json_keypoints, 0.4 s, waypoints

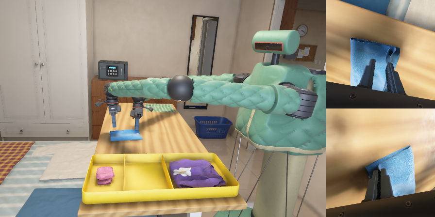R 783 -195 28, 6 50 -86, -11 86 49, 3. L 917 -158 68, -10 14 -99, 6 -99 -15, 22. Base. Camera 862 1107 546, -17 -95 -28, -98 16 7
{"right": {"points": [775.6, -254.7, 131.4, 784.4, -204.7, 22.0, 781.7, -184.8, 33.3]}, "left": {"points": [928.9, -174.8, 186.0, 918.7, -179.1, 64.6, 916.2, -137.2, 70.8]}, "base": [0.0, 0.0, 0.000]}

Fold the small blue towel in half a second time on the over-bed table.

{"right": {"points": [775.7, -254.3, 130.8, 784.6, -205.0, 21.1, 781.8, -184.0, 33.0]}, "left": {"points": [927.1, -151.8, 188.3, 918.1, -172.4, 68.5, 914.8, -130.0, 69.0]}, "base": [0.0, -0.2, -0.001]}
